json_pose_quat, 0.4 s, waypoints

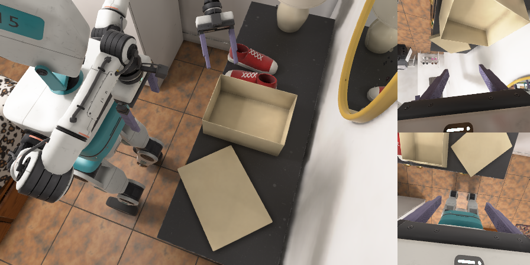R 304 15 410, 0 0 -100, 0 -100 0, 128. L 443 317 309, 46 -76 -47, 85 52 -2, 88. Camera 626 -309 1133, -18 38 -91, 94 35 -5
{"right": {"position": [0.304, 0.015, 0.410], "rotation": [0.001, -1.000, 0.000, 0.000], "gripper": 0.128}, "left": {"position": [0.443, 0.317, 0.309], "rotation": [0.447, 0.413, 0.750, -0.260], "gripper": 0.088}}

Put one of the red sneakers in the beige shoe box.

{"left": {"position": [0.484, 0.338, 0.292], "rotation": [0.480, 0.178, 0.804, -0.303]}}
